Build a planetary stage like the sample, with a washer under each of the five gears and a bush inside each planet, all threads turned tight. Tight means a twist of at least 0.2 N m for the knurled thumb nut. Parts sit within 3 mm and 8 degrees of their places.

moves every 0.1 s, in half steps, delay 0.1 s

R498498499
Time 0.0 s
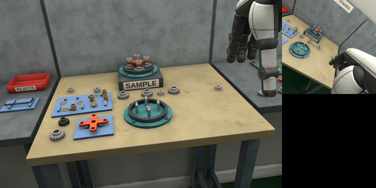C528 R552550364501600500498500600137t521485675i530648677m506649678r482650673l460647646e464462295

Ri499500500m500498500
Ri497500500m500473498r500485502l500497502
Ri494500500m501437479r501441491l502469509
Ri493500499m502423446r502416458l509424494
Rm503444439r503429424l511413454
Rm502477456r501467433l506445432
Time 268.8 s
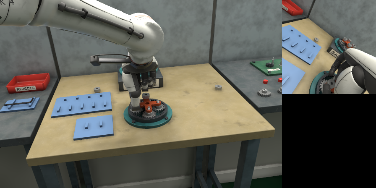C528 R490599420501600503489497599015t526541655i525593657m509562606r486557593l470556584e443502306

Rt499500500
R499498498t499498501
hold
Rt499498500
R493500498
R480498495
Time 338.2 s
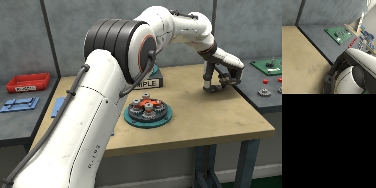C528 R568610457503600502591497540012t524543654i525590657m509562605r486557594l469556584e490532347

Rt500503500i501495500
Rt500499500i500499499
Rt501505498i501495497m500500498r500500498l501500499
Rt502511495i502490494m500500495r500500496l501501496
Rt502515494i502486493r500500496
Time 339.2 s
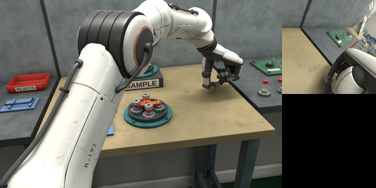C528 R564605455503600502587497549007t524545654i525585656m509562597r486558587l470557578e488527343

R440480463500464500500t502514494m500500496r500501496l500501497
R439484461501464502500m500500496r500501496l500501497
R439486461501464502500
R439486459501464502500m500501497r499502498l500501498
R439486461501464502500
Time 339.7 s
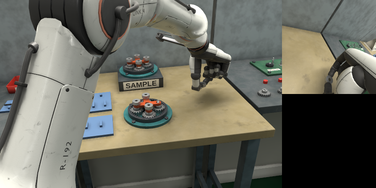C528 R549600446504600503566495575007t524545654i525585656m509562591r486559581l469559573e480512328

R438486463499464502500
R438486463499464502500
R440486463499464504500
R439486461501464504500
R437486461501464504500
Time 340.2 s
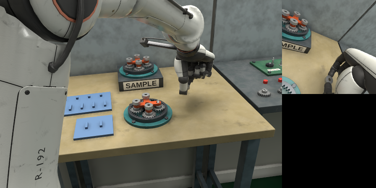C528 R532597436503600504537495593008t524545654i525585656m509563589r486560580l469560572e474504315

R437486461499462502500
R440488463499464502500
R440492463499464504500
R445500465499466504500
R455510471499470504500
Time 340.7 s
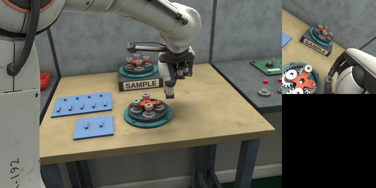C528 R516594426502600505504495600008t524545654i525585656m509563589r486560580l469560572e468500305

R470512483499480504500
R487508491
hold
hold
hold
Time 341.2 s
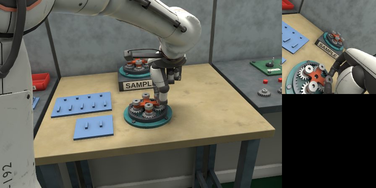C528 R509596421500600505489495599008t524545654i525585656m509563589r486560580l469560572e468499303

hold
hold
R498500501
hold
R499500498
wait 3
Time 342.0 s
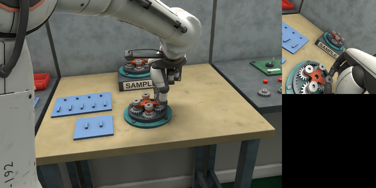C528 R509597422500600505489495599008t524545654i525585656m509563589r486560580l469560572e468500303

R499500498501498502500
hold
R502504499501500502500
R500508500
R499508498
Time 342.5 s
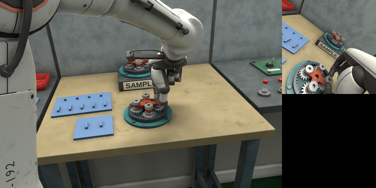C528 R509598422498600505488495599008t524545654i525585656m509563589r486560580l469560572e468500304

R499506498
R499504498
R499504498
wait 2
R499500498
R499494498
R499494498
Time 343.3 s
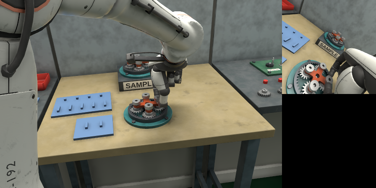C528 R509598421498600505488495599008t524545654i525585656m509563589r486560580l469560572e469500304

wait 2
Rt502510496i502490495m500501500r500501499
Rt501503499i501497499m500501500r500500499
Rt500499500i500501500m500499500r500499500
Rt500499500i500501500m500499500r500500501
Rt500498500i500501500
Rt500498499i500502499
Rt500495500i499506499m500500503r500499502l500499502
Rt500496500m500499508r500498506l500498505
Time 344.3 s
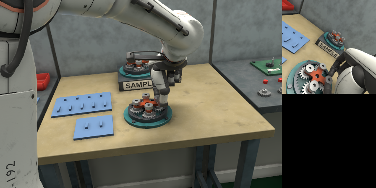C528 R509598421498600505488495599012t524542654i525588657m509563589r486560580l469560572e468500304

Rt500499501m500501510r500498505l501496506
Ri500501500m500500509r500496506l501499505
R502500499m500500508r500497505l500501504
R515502500498500499500m500499506r500498504l500501504
R524504506496500495500m500500503r500500503
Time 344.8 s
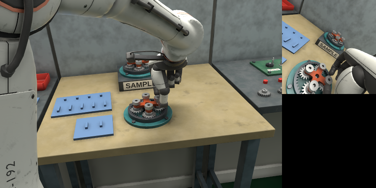C528 R509598421498600505488495599017t524540655i524593656m509562601r486556589l469557579e468500304

R518504522m500500502r500501502
R506500529r500501502l501499501
R486498510r500501502l501499501
R468498488r500501502
R455498487i500499500l500499501
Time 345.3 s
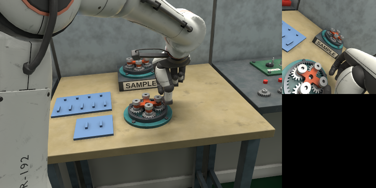C528 R512599425501600503488497599018t521539655i524594656m509562605r486556593l470556583e470501307

R456498491t505503499l500499501
R476500471t506506498
R498500455t504507498
R519500470t501503499
R529500494t501500501
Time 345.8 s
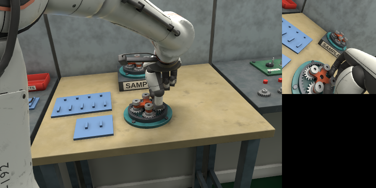C528 R506599419501600504488496599014t525542653i524593656m509562605r486557594l470555584e466499301

R542500495t500499501
R542502495t499498501i500496499
R522500529
R497498557i501495499
R476498534i500499500
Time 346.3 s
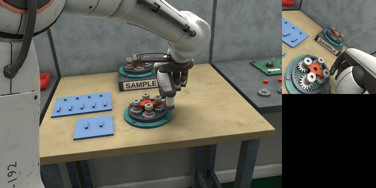C528 R514599423500600503488497599015t525541655i524593656m509562605r486557594l470555584e471501308

R466498497
R456496489i499501500
R457498493i500501500
R474500474t504505498
R498500455t503506498
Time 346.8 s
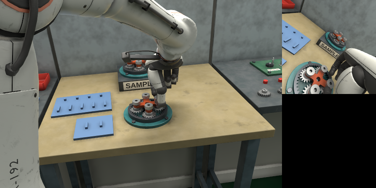C528 R506599423500600503488497599020t523536656i524593656m509562606r486557594l470555584e468500305

R519498470t501502499
R531500493
R543500497t500499501
R545500496i500496499
R524498529t499499501i500494499
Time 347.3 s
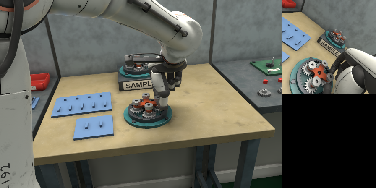C528 R512599418501600503488497599017t525542654i524597657m509562606r486557594l470555584e469500303

R497498557t499499500i500496499
R475498536i500499500
R464498497i500501500
R458496489t502501500
R457498493t504503500
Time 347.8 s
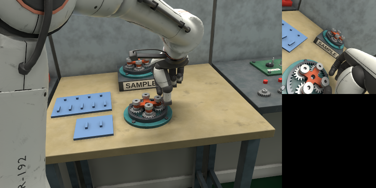C528 R511599424501600503488497599018t521538655i524592657m509562605r486557594l470555584e470501307

R474500474t505505499
R498500455t504507498
R519498470t502503499
R531500493
R543500497t500499500i500497499
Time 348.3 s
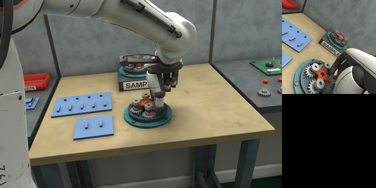C528 R507599418500600504488496599015t525542654i524596657m509562606r486557594l470555584e466499301

R543500497t499498501i500495499
R522498529
R497498557i501495499
R477498535t499499500i500499500
R465498495i500501500
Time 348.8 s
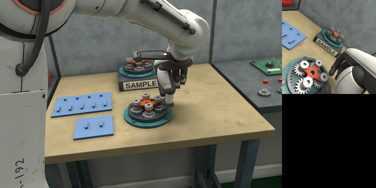C528 R513599424500600503488497599015t525541655i524592657m509562605r486557594l470555584e471501308

R456496489
R457498493t504503499
R476500473t504506499
R500500454t503506498
R519498470
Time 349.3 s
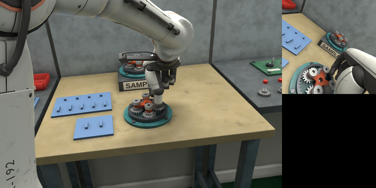C528 R505599422501600504488497599017t524540655i524593657m509562606r486557594l470555584e467499303

R532500495
R543500499t500499501i500497499
R542500495t499498501i500495499
R522498527i500494498
R497498557t499499500
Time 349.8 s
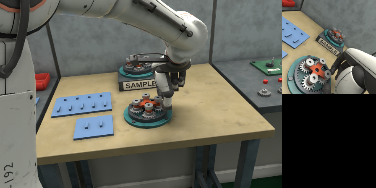C528 R513599418500600503488497599016t525541654i524595657m509562606r486557594l470555584e469500303

R477498535i500499500
R466498497i500501500
R456496489
R457498493
R476498473t505506499
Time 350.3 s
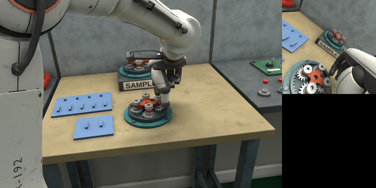C528 R507599424500600503488497599021t522535656i524593656m509562605r486557594l470555584e468500305

R498498455t503507499
R519498470t502503499
R531502493
R545502496t500498501
R542500495t499498501i500495500
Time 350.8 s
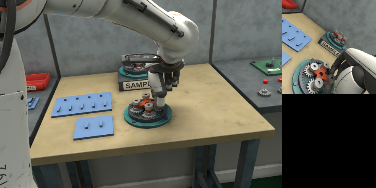C528 R508599419500600504488496599015t526543654i524596657m509562606r486557594l470555584e467499302

R522498529i500494499
R497498559t499499500i500495499
R477500535i500499500
R464498496i500501500
R456496489
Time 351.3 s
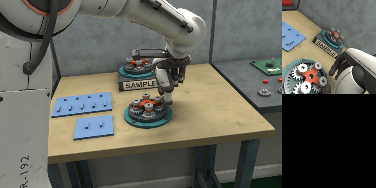C528 R512599425500600502488498599016t523539655i524591656m509562605r486557594l470555584e471501308

R457498493
R476500473t505506499
R498500455t503506498
R521498469
R532500495t501499500
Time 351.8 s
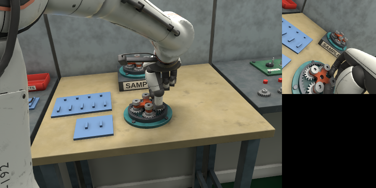C528 R506599418501600504488496599015t525543654i524595657m509562606r486557594l470555584e466499301

R543500497t500499501
R539500489t499498501i500496499
R504498505i500494498
R469498523i501494498
R470500521i501495498
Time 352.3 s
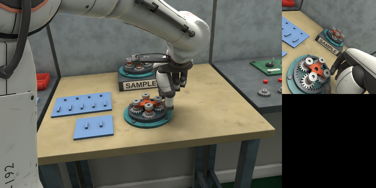C528 R512599419500600503488497599017t525541655i524595657m509562606r486557594l470555584e469500303

R488498508i500497499
Ri500501501
hold
R504500499
R516500500
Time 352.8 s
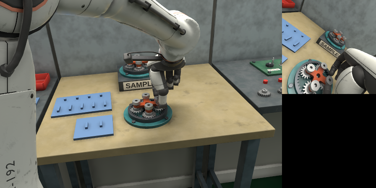C528 R509599421501600503488497599016t525540655i525592656m509562605r486557594l470555584e468500304

R527498507
R523496523
R507498531
R484500511500500500500
R467498486
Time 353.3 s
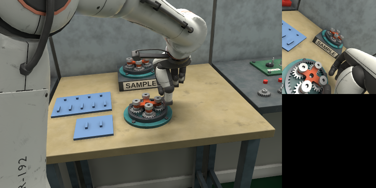C528 R513599426500600503488497599017t524539655i525592657m509562606r486557594l470555584e471501308

R457498487t502502500
R457500493t504504499
R474500472t505507499
R497500453t504508498
R519498470t502503499
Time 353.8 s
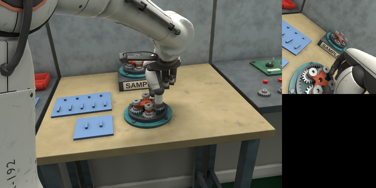C528 R505599422501600503488497599016t524540655i525593657m509562606r486557594l470555584e467499303

R531500493t501499500
R543502497t500498500
R544502494t499498500i500496498
R522498527t499498501i500495498
R497498557i500496498
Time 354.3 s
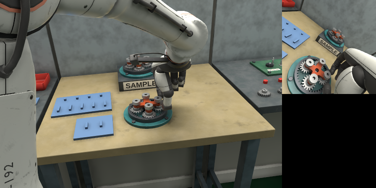C528 R513599418500600503488497599016t525542654i524595657m509562606r486557594l470555584e469500303

R477498535i500499500
R466498497i500500501
R458496489
R457498493
R474500474t504506498
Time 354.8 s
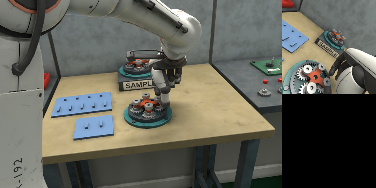C528 R509599424500600503488497599020t521536656i524593657m509562605r486557594l470555584e469500306

R498500455
R519498470i500500499
R532500495
R545500496t500499500
R542500495t499498501i500496499
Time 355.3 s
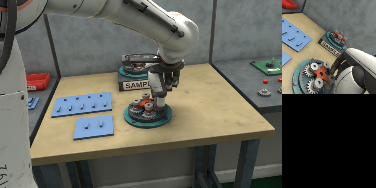C528 R508599419500600504488496599016t525542654i524596657m509562606r486557594l470555584e467499302

R522498529i500494499
R497498559i500495499
R476498534i500499500
R465498495i500501500
R458496489
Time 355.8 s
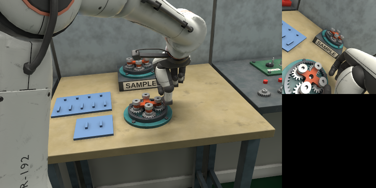C528 R512599425500600502488498599016t522539655i524592656m509562605r486557594l470555584e471501308

R457498493t504503499
R474500474t505506499
R498500455t504507498
R519498470t502502499
R530500496t501499500
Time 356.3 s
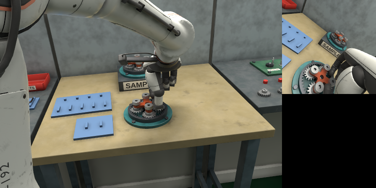C528 R506599418500600504488496599015t525543654i524595657m509562606r486557594l470555584e466499301

R545502496t500498500
R542500495t499498501i500496499
R523498525i500494498
R496498553
R476498534t499500500i500499500
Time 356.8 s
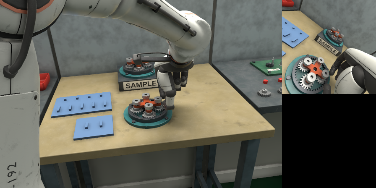C528 R514599420500600503488497599016t525540655i524593656m509562605r486557594l470555584e470500305

R465498499
R459496493i500501500
R461498494t503503499
R479500477
R500500461t503506498
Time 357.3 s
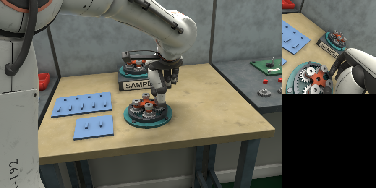C528 R506599423500600503488497599020t523537655i524593656m509562605r486557594l470555584e468500305

R517498472t501502500
R529500494
R541500497t500499501
R541500497t499499500i500496499
R523500525
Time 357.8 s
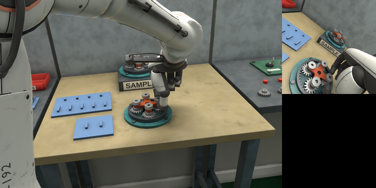C528 R510599419500600503488497599016t525542655i524596657m509562606r486557594l470555584e468499303

R499500550t499499500i500496500
R476498532i500499500
R465496499i500501500
R458496491t502501500i500501500
R461498492
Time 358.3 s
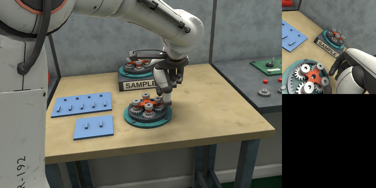C528 R511599424500600503488497599017t520539655i524592656m509562605r486557594l470555584e470501307

R477500475t506505499
R498500461
R517498472t501502499
R529498494
R541500497t500499500
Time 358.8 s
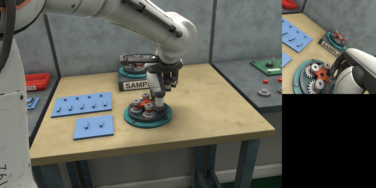C528 R507599418500600504488496599016t525542654i524595657m509562606r486557594l470555584e466499301

R541502497t499499500i500497499
R521500525t499499501i500495499
R499498550
R477498531i500499500
R466498499i500501500
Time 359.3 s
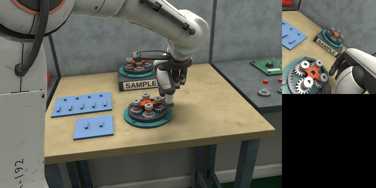C528 R513599424500600503488497599015t525540655i524592656m509562605r486557594l470555584e471501307

R458496491
R461498492t504502499
R477500475t505505498
R498500461t504506498
R517498472t501502499
